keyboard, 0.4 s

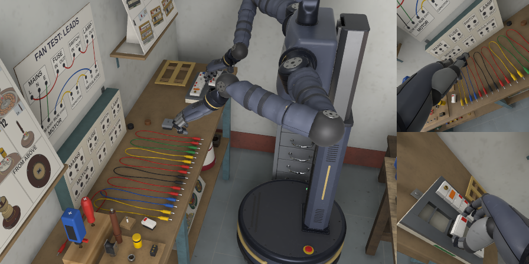R 35 1080 1715, -4 98 19, -97 -9 24, 26, tips 15 19 124, 15 74 125, 7 45 63, -10 43 56, -22 41 51. L -38 878 1100, 0 100 0, 98 0 -19, 0, tips 64 -96 80, 23 -80 105, 5 -84 111, -13 -78 106, -31 -69 91. Base. Camera 1947, -2 63 78, 100 3 0

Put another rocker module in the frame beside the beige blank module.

R> d2 f5 w1 x15
